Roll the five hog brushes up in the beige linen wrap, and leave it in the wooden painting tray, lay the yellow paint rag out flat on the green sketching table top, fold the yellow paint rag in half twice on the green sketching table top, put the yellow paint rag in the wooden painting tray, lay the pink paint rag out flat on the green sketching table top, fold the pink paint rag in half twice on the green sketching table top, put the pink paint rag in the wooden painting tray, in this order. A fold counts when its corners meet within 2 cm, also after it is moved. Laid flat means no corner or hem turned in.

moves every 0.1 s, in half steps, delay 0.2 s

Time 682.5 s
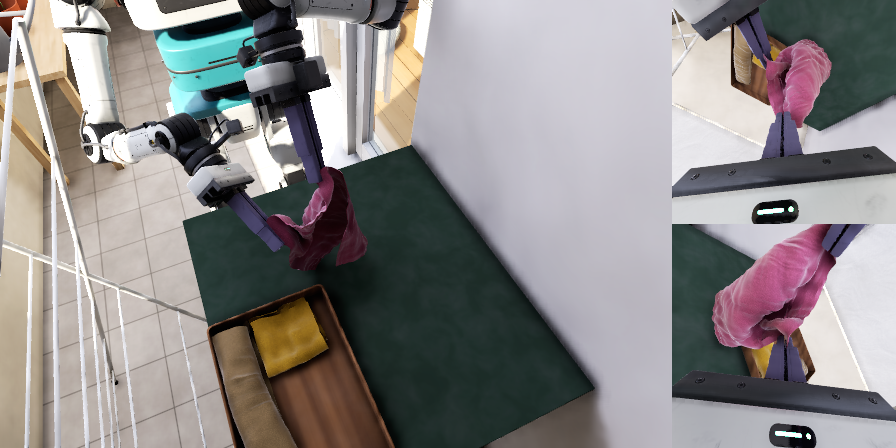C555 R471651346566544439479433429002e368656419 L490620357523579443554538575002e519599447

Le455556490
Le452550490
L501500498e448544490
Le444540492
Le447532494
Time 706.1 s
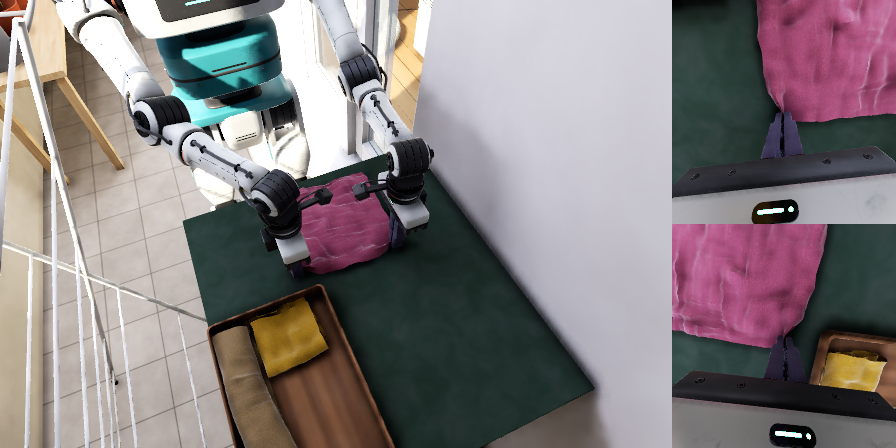C555 R473695357502600500537499407003e414628404 L528695375500600500464500593003e510639447

hold
hold
hold
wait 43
R500496500497500498500 L500496500495498497500
R500488500492498498500 L499488502489498496500
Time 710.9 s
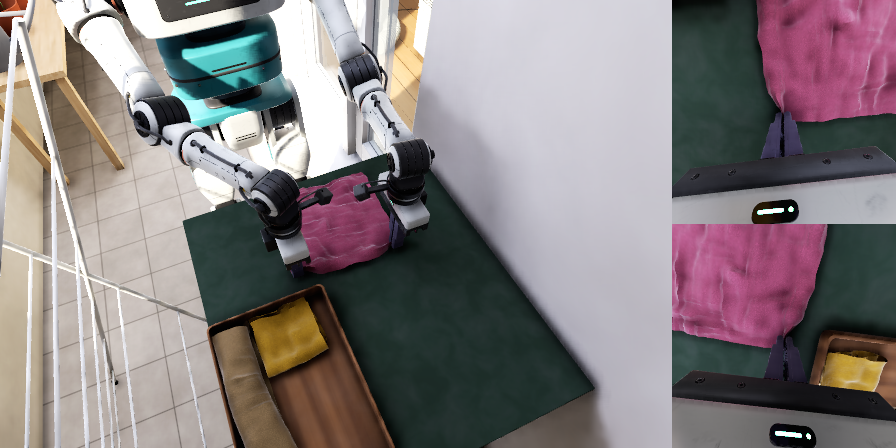C555 R473695357502600500537499407003e413628404 L528695375500600500464500593003e510638446

R497480501489498496495 L501480503487498495500
R497474505489498496500 L500474504487498495500
R495468513488498493500 L495466513482498494500
R493460524486498489500 L491460523477500491500
R488458532484500488500 L487458534476500490500e491550555
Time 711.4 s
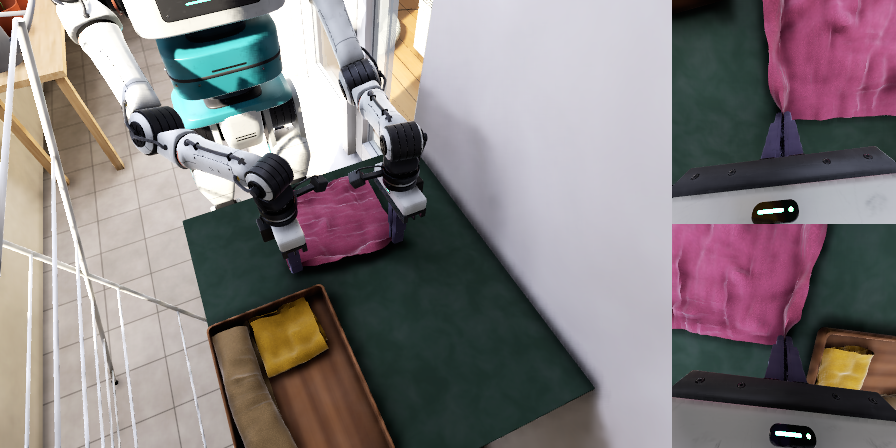C555 R473691358505600493538491408002e408635405 L528691375504600491462510592003e510644452

R485458537486500489500 L485458537477500491500e488546556
R485462537489500491500 L485462537479500492500
R487468537490498494500 L486468536484500493500
R490472533490498494500 L487472534485500494500
R488474532489500491500 L488476532485500494500
